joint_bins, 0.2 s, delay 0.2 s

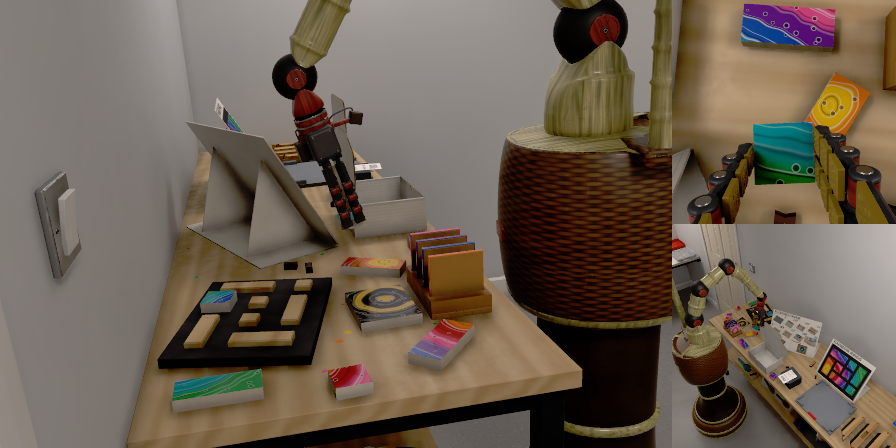R joints -6 24 31 94 -4 47 -7, 505 40 953, -27 -9 -96, -28 96 -1, 49. Torso joints 324. Base. Camera 451 1271 1307, 6 -95 -29, -100 -4 -8

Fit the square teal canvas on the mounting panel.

129 130 125 123 147 132 164 78 128 128 128 128
